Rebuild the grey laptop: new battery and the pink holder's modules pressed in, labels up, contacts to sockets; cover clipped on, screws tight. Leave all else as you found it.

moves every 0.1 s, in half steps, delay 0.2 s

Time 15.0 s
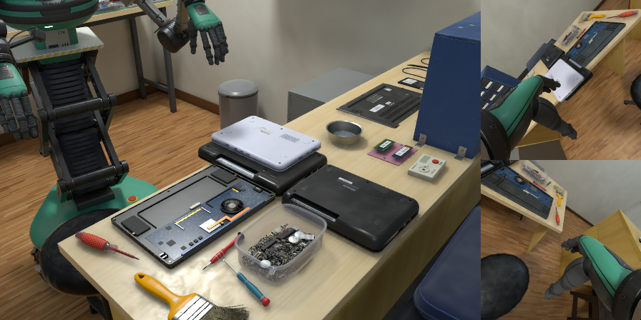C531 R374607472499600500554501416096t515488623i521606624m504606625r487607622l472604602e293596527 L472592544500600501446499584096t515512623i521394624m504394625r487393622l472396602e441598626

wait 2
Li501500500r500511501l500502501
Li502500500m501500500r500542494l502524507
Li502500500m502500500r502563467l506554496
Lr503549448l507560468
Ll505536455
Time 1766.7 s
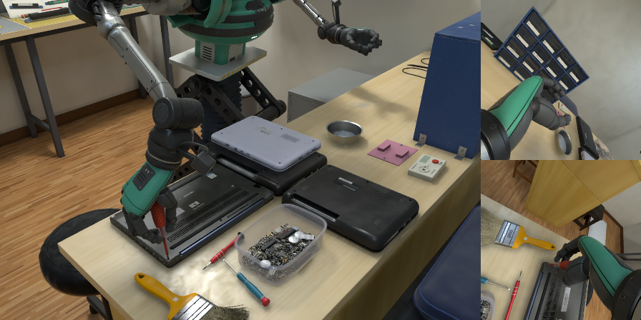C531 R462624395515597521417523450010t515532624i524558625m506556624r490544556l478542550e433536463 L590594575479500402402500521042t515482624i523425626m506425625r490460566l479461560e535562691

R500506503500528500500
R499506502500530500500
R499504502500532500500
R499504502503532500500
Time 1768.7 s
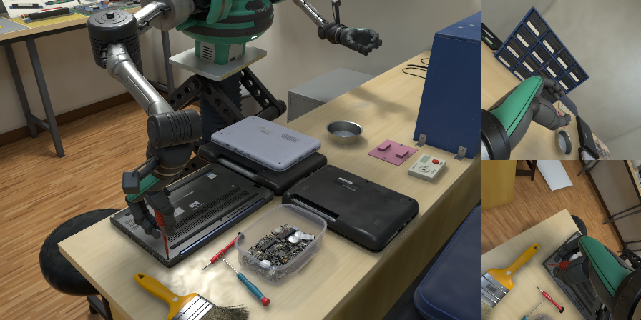C531 R462624396525597499413523544010t515532624i524558625m506556624r490544556l478542550e437557461 L590595575479500402402500521042t515482624i523425626m506425625r490460566l479461560e535562691

hold
R500504500502506501500
R502506501502512501500
R502506501500516500500
R499504502500518500500
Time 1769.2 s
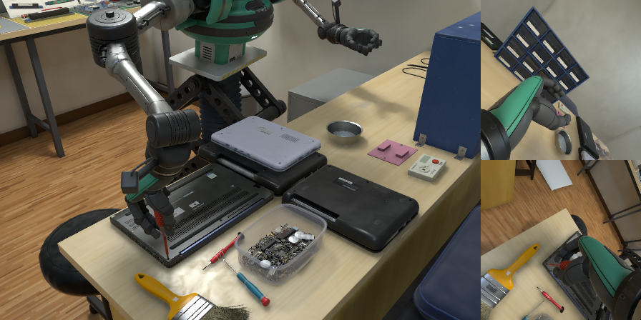C531 R462624396525597499414523545010t515532624i524558625m506556624r490544556l478542550e437557461 L590595575479500402402500521042t515482624i523425626m506425625r490460566l479461560e535562691

R499504502500518500500
R500506500500520500500
R500506500500522500500
R500504500501524498500
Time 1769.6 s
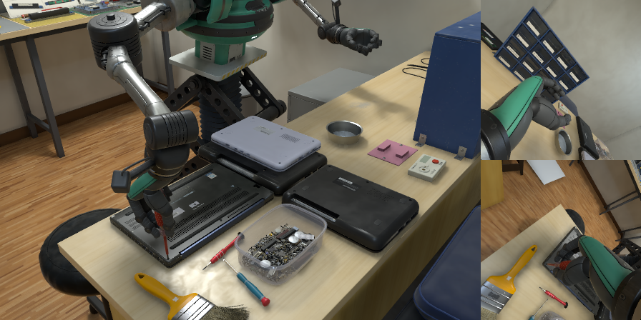C531 R462624397525597495420523555010t515532624i524558625m506556624r490544556l478542550e438558461 L590595575479500402402500521042t515482624i523425626m506425625r490460566l479461560e535562691

R502504501503528500500
R502506501502530501500
R502504501500532500500
R502504501500534500500
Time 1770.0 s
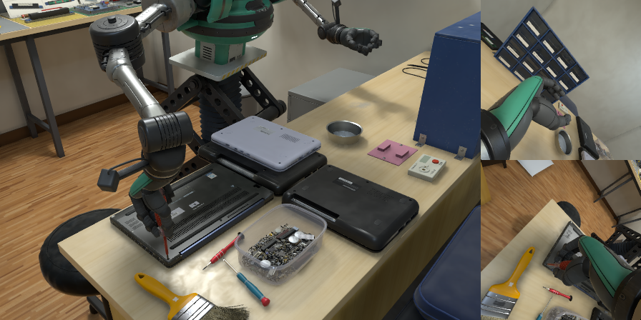C531 R462624397524597491431523569010t515532624i524558625m506556624r490544556l478542550e439559460 L590595575479500402402500521042t515482624i523425626m506425625r490460566l479461560e535562691

R502506501500536500500
R502506501500536500500
R500504500502536501500
R500504500503536500500
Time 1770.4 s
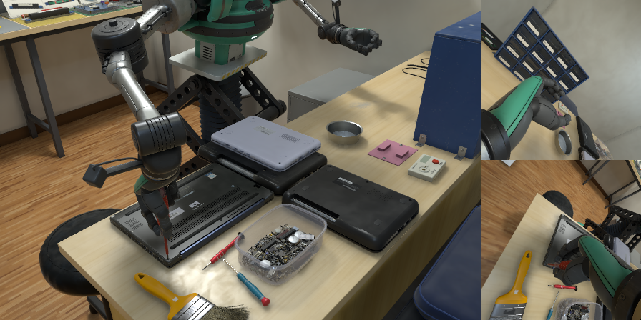C531 R463624397521597485449523583010t515532624i524558625m506556624r490544556l478542550e440560460 L590594575479500402402500521042t515482624i523425626m506425625r490460566l479461560e535562691

R500506500501534498500
R502506501500534500500t503518495i498491497m500495498
R502504501500532500500
R500504500502528501500
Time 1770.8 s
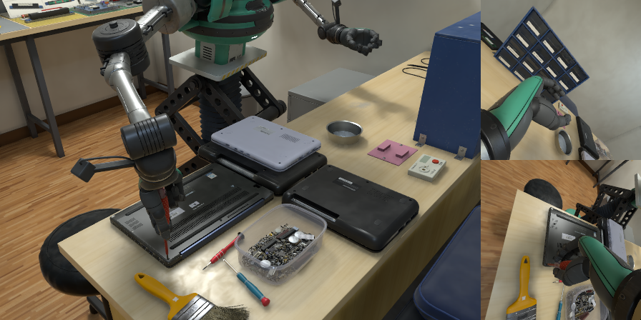C531 R463624397517597481472523593010t515532624i524558625m506556624r490544556l478542550e440561460 L590595575479500402402500521042t515482624i523425626m506425625r490460566l479461560e535562691

R500506500502526501500
R500506500500524500500
R500504500500524500500
R500504500501520498500
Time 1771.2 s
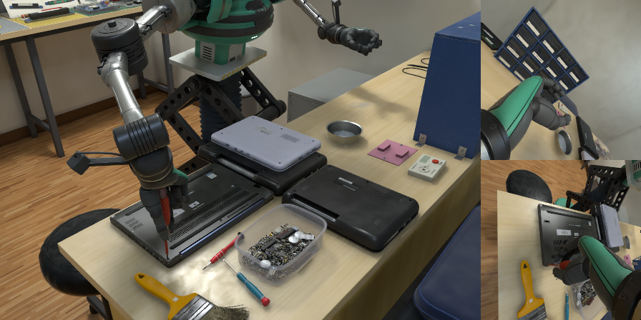C531 R463624397512597478492523597010t516532624i524558625m506556624r490544556l478542550e439561460 L590595575479500402402500521042t515482624i523425626m506425625r490460566l479461560e535562691

R500504500501512498500
hold
R500504500502502501500
hold
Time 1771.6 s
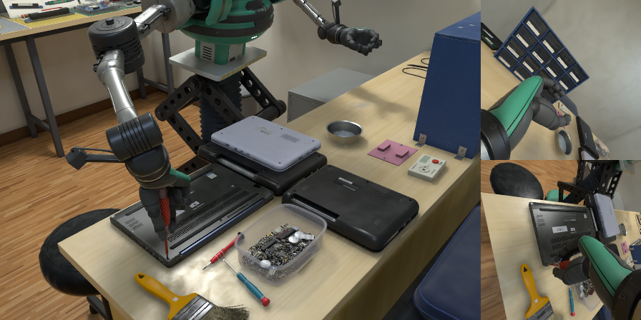C531 R463624397509597476505523597010t516532624i524558625m506556625r490544556l478542551e438560461 L590594575478500402402500522042t515482624i523425626m506425625r490460566l479461560e535562691

hold
R499494502
R497486500500492500500
R496486499498456499500
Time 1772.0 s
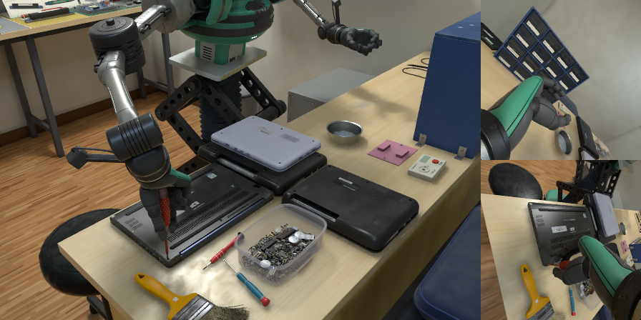C531 R463624397509597477506523597010t516532624i524558625m506556625r490544556l478542551e438560461 L590595575478500402402500522042t515482624i523425626m506425625r490460566l479461560e535562691

R496492499498418499500
R497498497499398502500
R497500495499394502500
R497500495499394502500
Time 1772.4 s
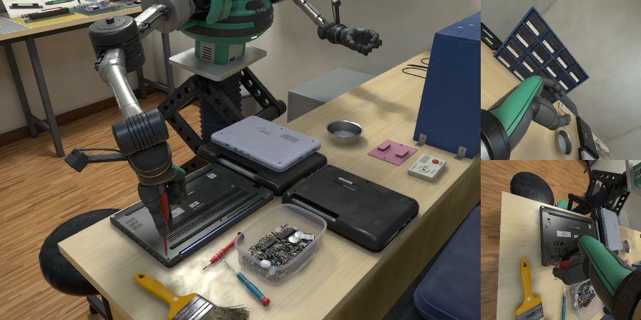C531 R463622397516597480477523594010t516533624i524558625m506556625r490544556l478542551e439559460 L590594575479500402402500521042t515482624i523425626m506425625r490460566l479461560e535562691

R495498496499394502500t501517494
R497498495500394500500
R499500494502396501500
R499500494500396500500
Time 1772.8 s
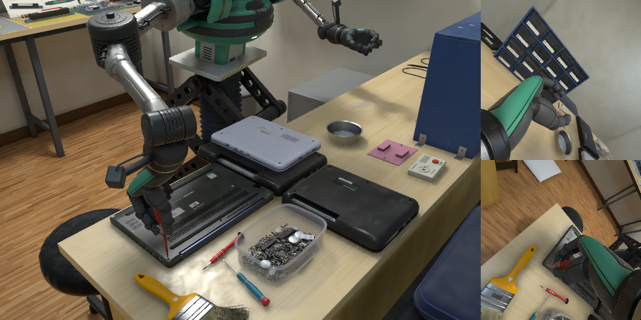C531 R462622396525597496417523551010t516533624i524558625m506556625r490544556l478542551e437556461 L590594575479500402402500521042t515482624i523425626m506425625r490460566l479461560e535562691

R501500493500394500500
R502498494500394500500
R504498495500394500500
R501498496498396499500
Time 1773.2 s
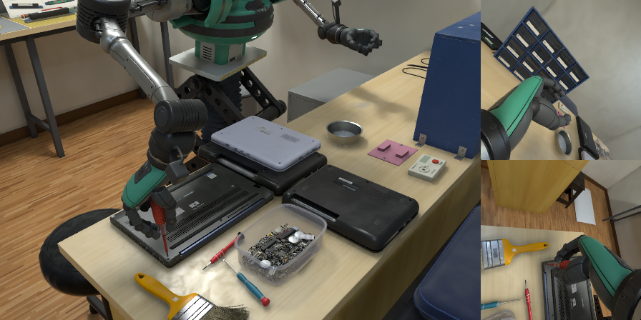C531 R462622395520597516405523479010t516533624i524558625m506556625r490544556l478542551e433542462 L590594575479500402402500521042t515482624i523425626m506425625r490460566l479461560e535562691

R503498497498396499500
R505498497498394499500
R505498497498394499500
R504500498498398499500
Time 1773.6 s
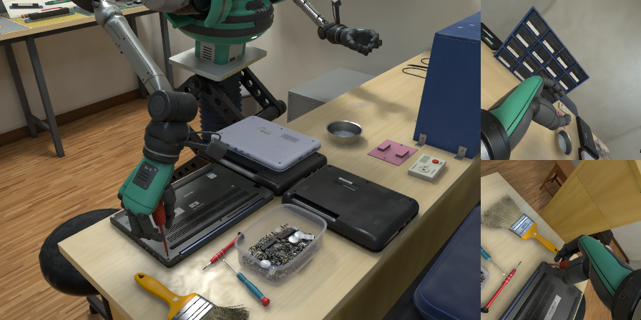C531 R462622395503597526447523419010t516533624i524558625m506556625r490544556l478542551e432528465 L590594575479500402402500521042t515482624i523425626m506425625r490460566l479461560e535562691

R504500498496404499500
R503498500497436497500
R501498498498474499500
hold
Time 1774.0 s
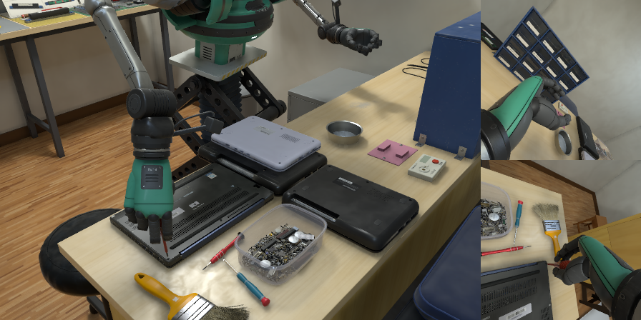C531 R462623394484597521517523404010t516533624i524558625m506556625r490544556l478542551e429524469 L590594575478500402402500522042t515482624i523425626m506425625r490460566l479461560e535562691

R500500500
hold
R500502500
R502506501
R502508501
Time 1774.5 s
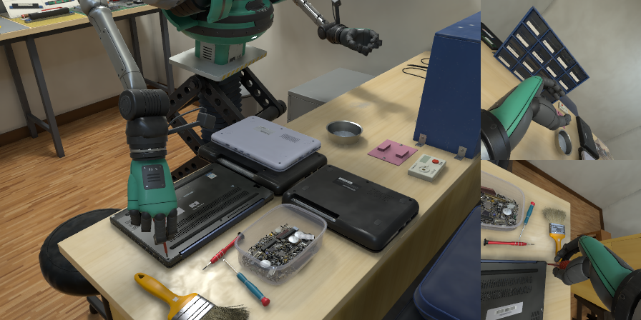C531 R462623394483597518528523407010t516533624i524558625m506556625r490544556l478542551e428524469 L590595575478500402402500522042t515482624i523425626m506425625r490460566l479461560e535562691

R502506501
R500504500
hold
hold
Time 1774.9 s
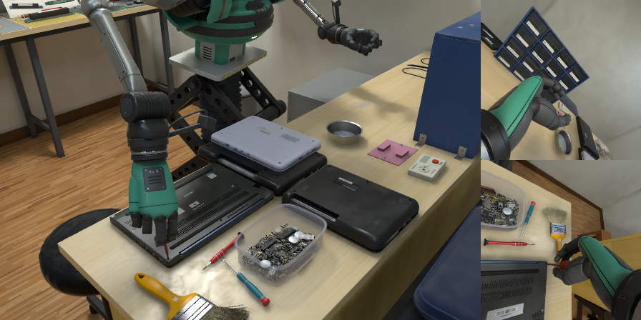C531 R462624394483597518528523407010t516533624i524558625m506556625r490544556l478542551e428525469 L590594575479500402402500521042t515482624i523425626m506425625r490460566l479461560e535562691

R500504500502504501500
R500504500502508501500
R500504500500514500500
R500506500500516500500
R499506502500518500500
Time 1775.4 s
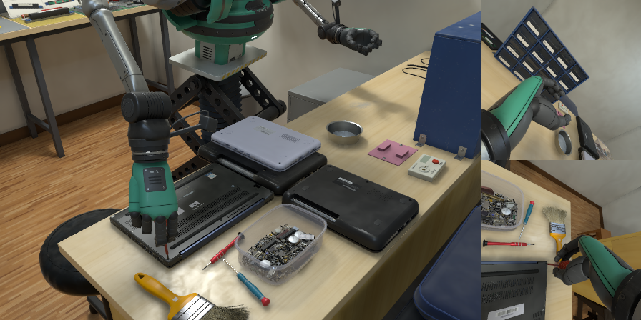C531 R462624394483597519525523406010t516533624i524558625m506556625r490544556l478542551e428525469 L590595575479500402402500521042t515482624i523425626m506425625r490460566l479461560e535562691

R499506502500518500500
R500504500501520498500t500517494m500495498
R498506499503524500500
R497506500502526501500
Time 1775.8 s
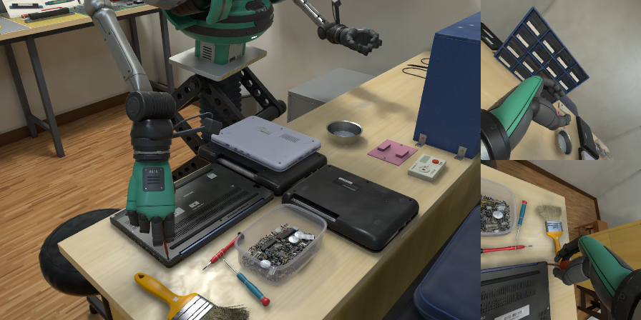C531 R462624394485597520513522403010t516533624i524558625m506556625r490544556l478542551e429525468 L590595575479500402402500521042t515482624i523425626m506425625r490460566l479461560e535562691

R499506502500528500500
R499506502500530500500
R499506502502534501500
R497506500502534501500
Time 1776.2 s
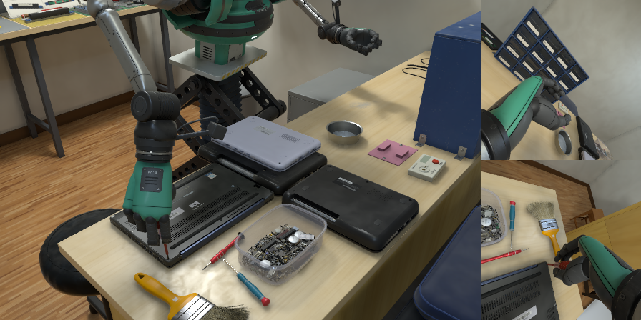C531 R462624394490597523496523403010t515532624i524558625m506556625r490544556l478542550e430525468 L590595575479500402402500521042t515482624i523425626m506425625r490460566l479461560e535562691

R499506502500536500500
R499506502500536500500
R499506502501536498500
R499506502503536500500
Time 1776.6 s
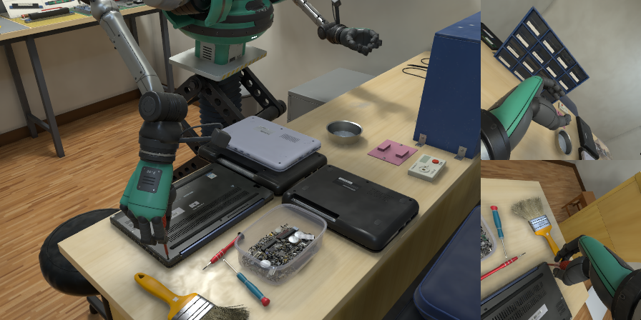C531 R462624394495597525472523407010t515532624i524558625m506556625r490544556l478542550e431526466 L590595575479500402402500521042t515482624i523425626m506425625r490460566l479461560e535562691

R499506502502534501500
R499504502500532500500
R499504502500530500500
R499506502500528500500
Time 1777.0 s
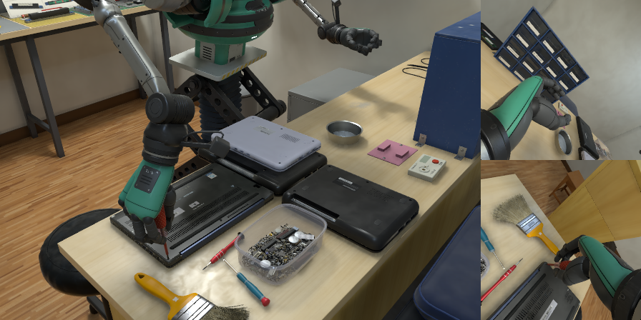C531 R462624394502597525449523417010t515532624i524558625m506556625r490544556l478542550e432529465 L590594575479500402402500521042t515482624i523425626m506425625r490460566l479461560e535562691

R499506502502526501500
R499506502503524500500
R500506500501522498500t502518494
R500506500500518500500
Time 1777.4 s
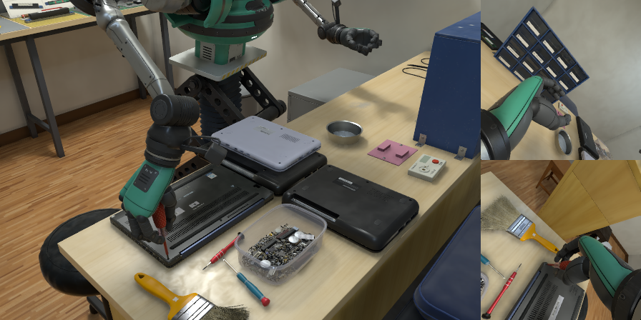C531 R462624395507597524434522429010t515532624i524558625m506556625r490544556l478542550e432532464 L590594575479500402402500521042t515482624i523425626m506425625r490460566l479461560e535562691

R502506501500510500500
hold
hold
hold
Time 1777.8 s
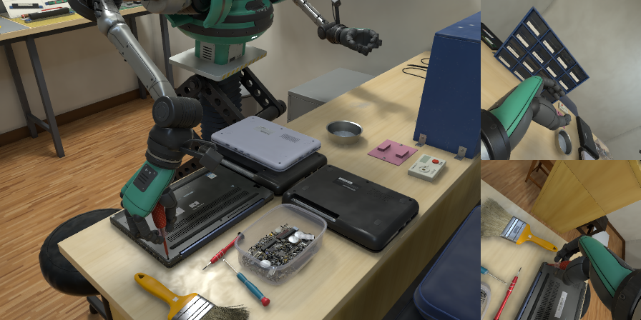C531 R462624395510597523425523437010t515532624i524558625m506556625r490544556l478542550e433534463 L590594575479500402402500521042t515482624i523425626m506425625r490460566l479461560e535562691

R500504500500506500500
R502504501500512500500
R502506501500516500500
R500506503500516500500
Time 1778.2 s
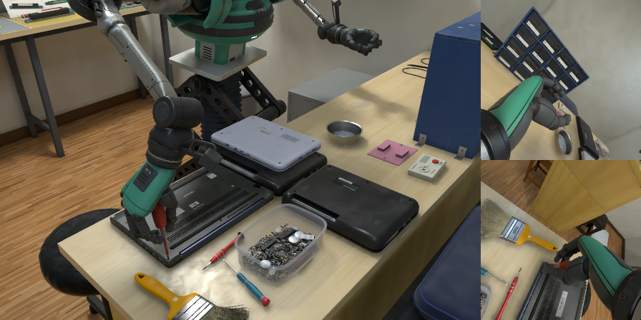C531 R462624395511597523424523440010t515532624i524558625m506556625r490544556l478542551e433534463 L590595575479500402402500521042t515482624i523425626m506425625r490460566l479461560e535562691

R500504503501518498500
R500506500501520498500
R500506500502522501500
R500504503502524501500
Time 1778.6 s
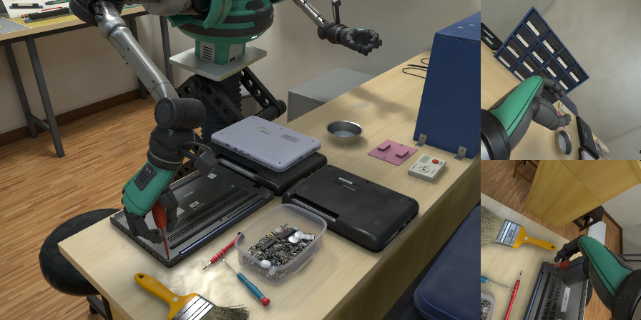C531 R462624395514597521417523450010t515532624i524558625m506557625r490544556l478542551e433536463 L590595575479500402402500521042t515482624i523425626m506425625r490460566l479461560e535562691

R500506503500528500500
R499506502501530498500
R499504502501532498500
R500506503500532500500
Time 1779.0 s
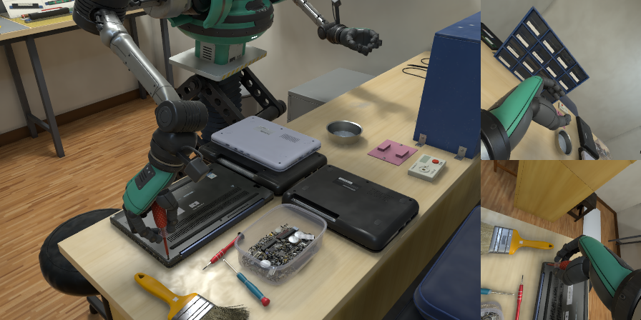C531 R462624395517597518409522466010t515532624i524558625m506556625r490544556l478542551e433540462 L590595575479500402402500521042t515482624i523425626m506425625r490460566l479461560e535562691

R500504503500534500500
R500504503502536501500
R502506501502536501500
R500506503501536498500
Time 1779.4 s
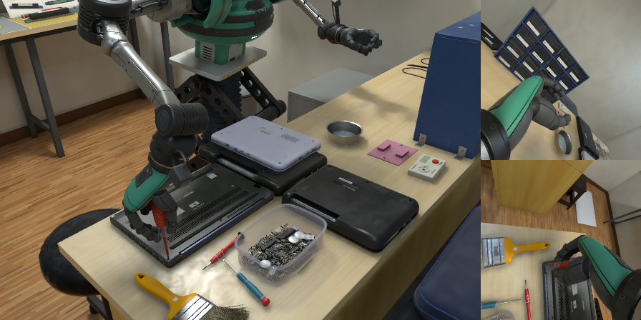C531 R462624395521597514403523489010t515532624i524558625m506556625r490544556l478542551e434545462 L590595575479500402402500521042t515482624i523425626m506425625r490460566l479461560e535562691

R500506503501536498500
R500504503500534500500
R500504503502530501500
R500506503502528501500
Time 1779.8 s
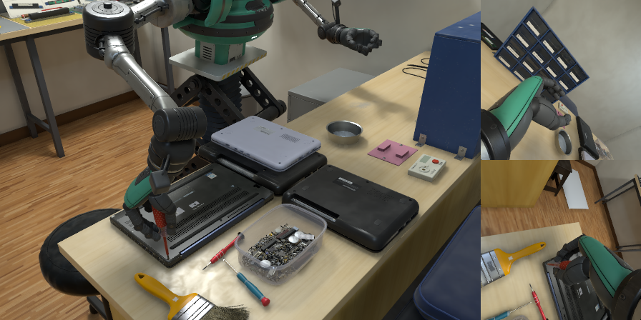C531 R462624396524597508404523514010t515532624i524558625m506556625r490544556l478542551e435552461 L590594575479500402402500521042t515482624i523425626m506425625r490460566l479461560e535562691

R502506501500528500500
R500506503500526500500
R500504503501524498500
R500504500501520498500
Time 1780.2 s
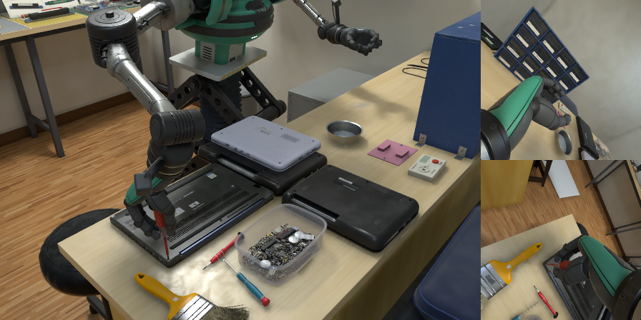C531 R462624396525597503408523533010t515532624i524558625m506556625r490544556l478542550e437556461 L590595575479500402402500521042t515482624i523425626m506425625r490460566l479461560e535562691

R500504500502514501500
hold
hold
R500506500500500500500
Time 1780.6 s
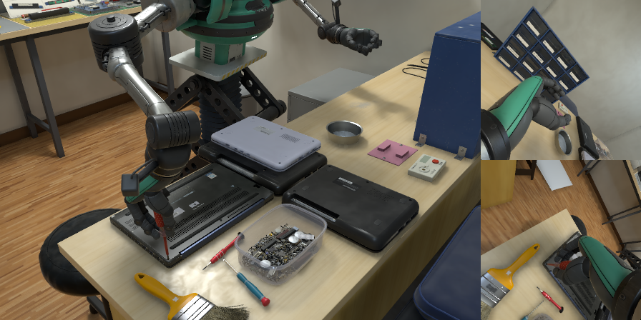C531 R462624396525597500413522544010t515532624i524558625m506556625r490544556l478542550e438558461 L590595575479500402402500521042t515482624i523425626m506425625r490460566l479461560e535562691

R500504500500506500500t503518494
R502504501500512500500
R502506501500514500500
R500506503500516500500
R500504503500518500500
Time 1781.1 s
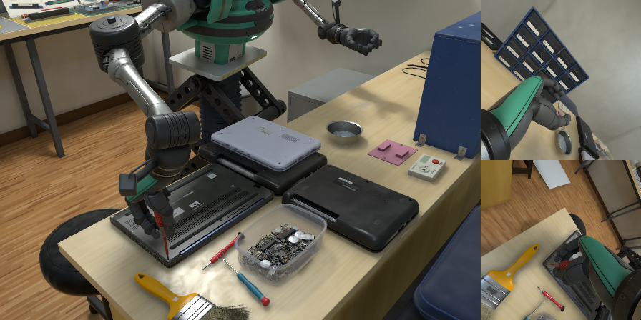C531 R462624396525597499415523548010t516532624i524558625m506556625r490544556l478542551e438559461 L590595575479500402402500521042t515482624i523425626m506425625r490460566l479461560e535562691

R500504500501520498500
R500506500501522498500
R502506501500524500500
R502504501502528501500
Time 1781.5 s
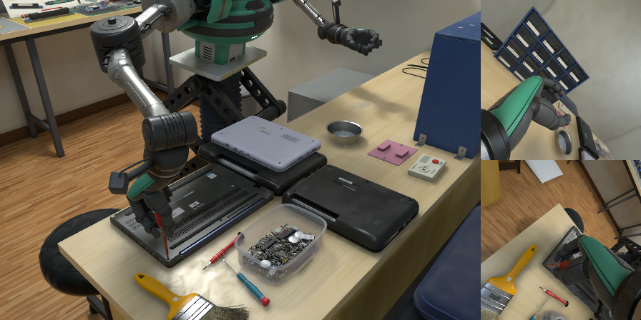C531 R462624396525597496422523558010t516532624i524558625m506556625r490544556l478542551e439560460 L590595575479500402402500521042t515482624i523425626m506425625r490460566l479461560e535562691

R502504501503530500500
R502506501500532500500
R502506501500532500500
R502506501500534500500
